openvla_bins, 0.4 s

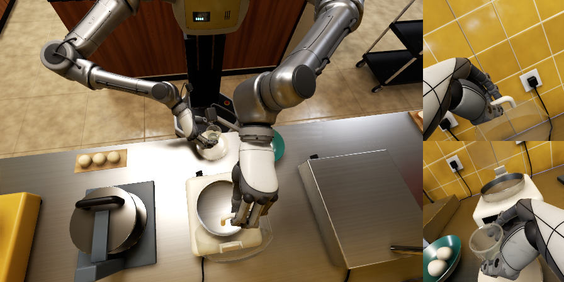R 8 -20 761, 81 30 50, -6 90 -44, 42, tips 13 20 134, 26 77 135, 7 79 135, -11 47 60. L 52 145 397, -18 83 53, -15 -56 81, 5, tips 17 -43 134, 26 -65 135, 7 -62 135, -11 -44 66. Camera 778, 4 -43 -90

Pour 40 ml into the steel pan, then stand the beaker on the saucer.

128 128 130 128 128 128 67 128 129 127 128 128 128 128 128 128 128 128 128 128 128 128 128 128 128 0 128 128 128 128 128 128 128 128 128 128 128 128
